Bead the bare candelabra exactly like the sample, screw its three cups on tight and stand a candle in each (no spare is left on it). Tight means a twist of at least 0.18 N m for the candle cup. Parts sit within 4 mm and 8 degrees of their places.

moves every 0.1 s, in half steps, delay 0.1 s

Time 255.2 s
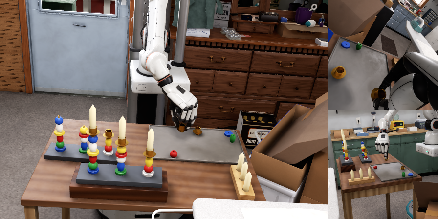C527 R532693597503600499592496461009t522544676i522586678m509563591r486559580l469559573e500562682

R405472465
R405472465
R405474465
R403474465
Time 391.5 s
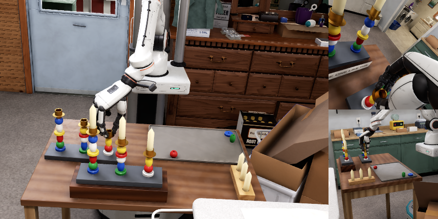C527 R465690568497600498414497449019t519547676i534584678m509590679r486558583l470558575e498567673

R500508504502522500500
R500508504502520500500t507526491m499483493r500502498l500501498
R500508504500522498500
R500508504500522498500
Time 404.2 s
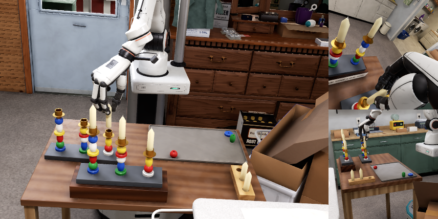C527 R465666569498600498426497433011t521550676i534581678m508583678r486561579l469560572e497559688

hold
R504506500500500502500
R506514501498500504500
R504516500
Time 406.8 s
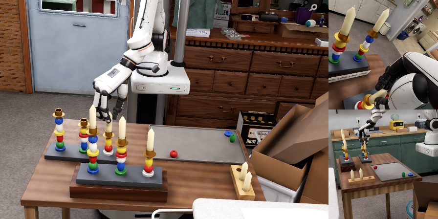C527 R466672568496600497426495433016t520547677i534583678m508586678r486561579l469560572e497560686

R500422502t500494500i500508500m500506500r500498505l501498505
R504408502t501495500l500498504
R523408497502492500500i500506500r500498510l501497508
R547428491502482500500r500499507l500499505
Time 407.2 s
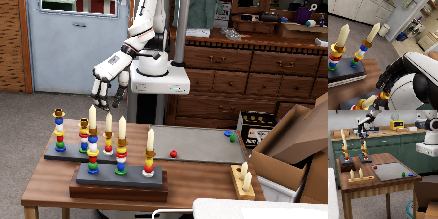C527 R468654568496600497428495431028t521542677i534591678m509591678r486558585l469557577e498558693

R572468486502474500500r500500505l500500505
R589504482502468498500r500500503l500500502
R597526481500464498500r500500503l501500502
R597532481500462498500l501500502
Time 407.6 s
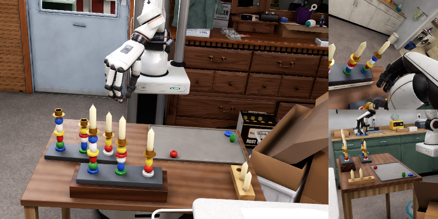C527 R483651564496600497442496418029t521541677i534591678m509592678r486558591l469557582e501557693

R597532481500464498500r500499502l501500502
R595532481498464498500
R597532481498464496500l501499501
R595532481500464496500
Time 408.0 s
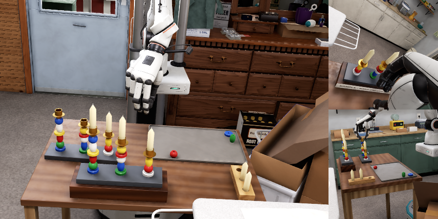C527 R504658559497600497467496406029t521541677i534592678m508592678r486557593l470556584e504559689

R597532481500464496500
R597532483498464496500
R595532481498464496500
R597534481500464498500
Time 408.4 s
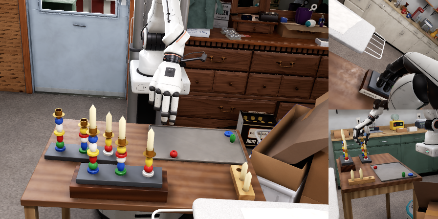C527 R526665555498600497494497400029t521541677i534592678m508592678r486557594l470556584e508563682

R595532481498464498500
R597532483498464496500
R595532483500464496500
R595532481500464496500
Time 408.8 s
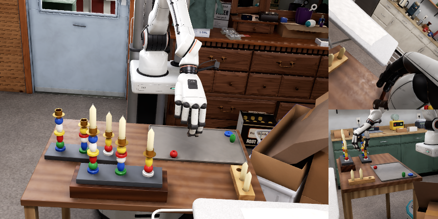C527 R547672550499600498521498402029t521541677i534592678m508592678r486557594l470556584e513569672

R595532481498464496500
R593532480498464496500
R595532481498464496500
R593532480500466496500
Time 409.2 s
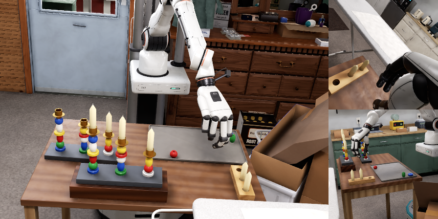C527 R568679545499600498548499412029t521541677i534592678m508592678r486557594l470556584e520578662

R593532480500466496500
R589532482498466496500
R572526486498472496500
R549518492498482496500
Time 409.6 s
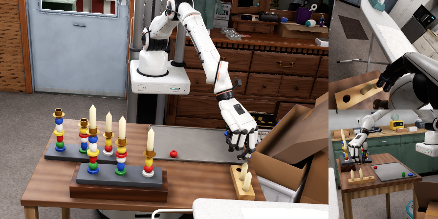C527 R588686540500600499569499428029t521541677i534592678m509592678r486557594l470556584e527592653

R525508495
R506502499500498496500
hold
R496498502
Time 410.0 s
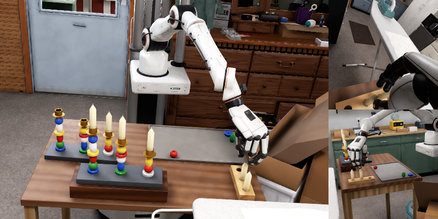C527 R594688539501600499573498432029t521541677i534592678m508592678r486557594l470556584e528596651

hold
hold
hold
R496498502
hold
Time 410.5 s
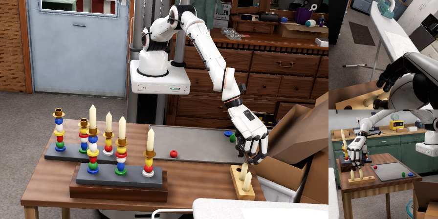C527 R593688539502600499573498432029t521541677i534592678m508592678r486557594l470556584e528595651

hold
hold
R498524502
R498548502498500500500
R498558504
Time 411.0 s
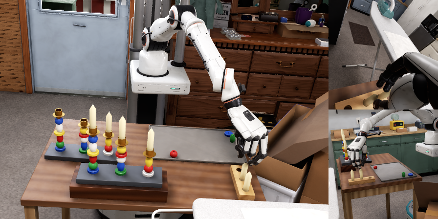C527 R593691539502600499573498432029t521541677i534592678m508592678r486557594l470556584e529597650

R498546504
R498524502
R498506502
hold
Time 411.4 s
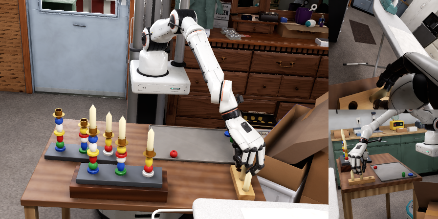C527 R593700539502600498573497432029t521541677i534592678m508592678r486557594l470556584e529599649

hold
Rt500503500i500498500m500497500
R498498502500500498500t500505500i500495500m500495500
Rt500505500m500495500
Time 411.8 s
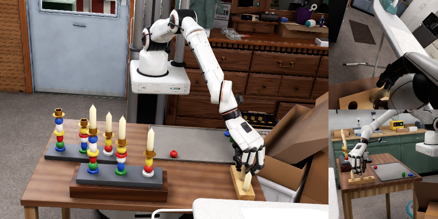C527 R593700539502600498573497432022t521545677i534588678m508588678r486557594l470556584e529599649

Rt500505500i500495500m500495500
Rt500504500i500495500m500495500
Rt500504500i500495500m500495500
Rt499500500i500495500m500498500
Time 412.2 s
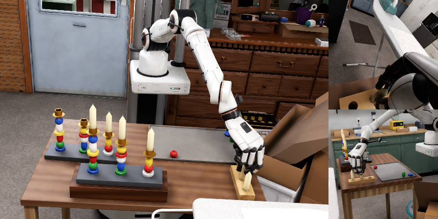C527 R593700539502600498573497432014t522548677i534583678m508584679r486557594l470556584e529599649

Ri500495500m500500499
Rt500504499i500499500m500498499
Rt501509498i499499499m500496498r500500498l500500499
Rt502511497m500495498r500500496l500500496
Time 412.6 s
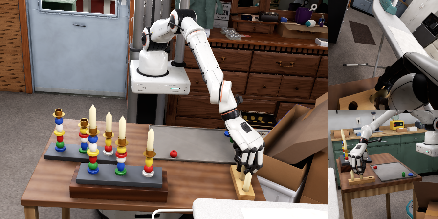C527 R593700539502600498573497432013t521548677i534582678m509583678r486557593l470556584e529599649

Ri499497498m500495498r500500496l501501496
R498492502r500500496l501501496
R498470502t500508498i499495499r500500496l501501497
R492444501r500500496l501501497
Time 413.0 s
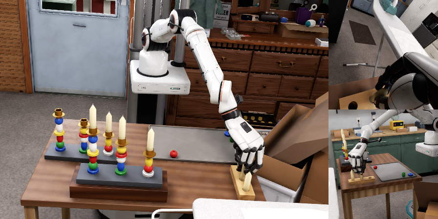C527 R593698539502600498573497432012t522550676i534582678m509583678r486557588l470557579e529598649

R468424498m500494498r500501496l500501497
R440420495r500501496l500501497
R414434494t500509497r500501496l500501497
R400458495t500511497r499501496l500501497
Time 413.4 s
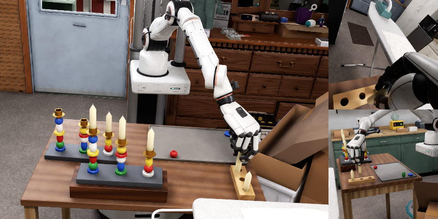C527 R582682538502600497573496432012t522549677i534581678m509583678r486558583l470558575e522590653

R392470496t500512497i499495498m500494498
R390472497r499502498l500501498
R387474501
R385474505r500502499
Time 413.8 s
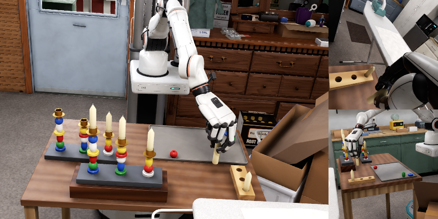C527 R558676538503600497573496432011t522550677i534582678m509583679r486559580l469559572e512584655

R386476509
R386476511
R388478513
R390478516
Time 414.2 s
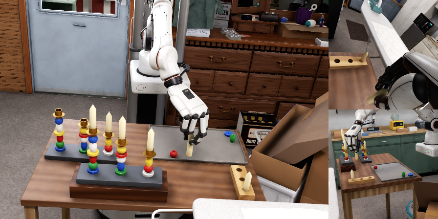C527 R534671540503600497573496432011t522550677i534582678m509583679r486560580l469560572e502579659

R389480520
R389480524
R388480526
R390482526504500500500
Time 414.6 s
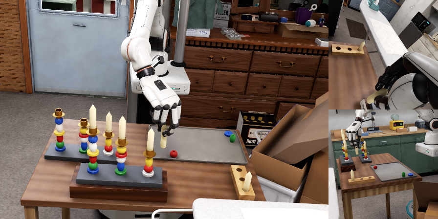C527 R508667545503600497573496432011t522550677i534582678m509583679r486560580l469560572e493575663

R390482528
R390484530
R394484532
R393484534
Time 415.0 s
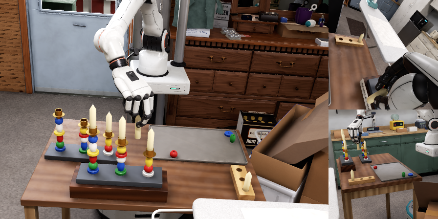C527 R484663551503600497573496432011t522550677i534582678m509583679r486560580l469560572e485574666

R393484536
R393486538
R393486540
R395486540
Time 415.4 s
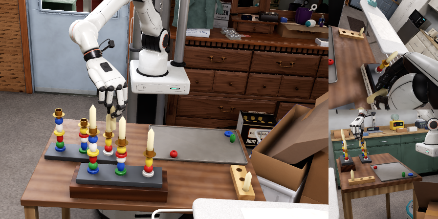C527 R464660558503600497573496432011t522550677i534582678m509583679r486560580l469560572e476574670

R395488542
R401488541
R420490535
R445494526
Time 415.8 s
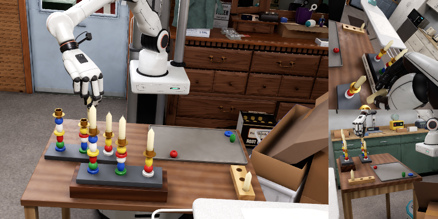C527 R443658567503600497573496432011t522550677i534582678m509583679r486560580l469560572e468575672

R472498515
R491498507t499509497i499496498r499501499
Ri499497499
Rt499508498m499495498
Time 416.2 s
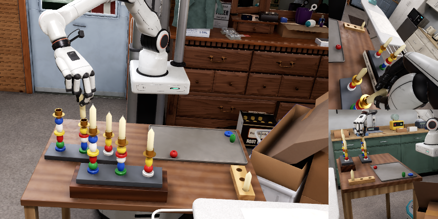C527 R439658568503600498573496432011t522549677i534582678m509583678r485561579l469560572e467576672

hold
hold
hold
R504498502
hold
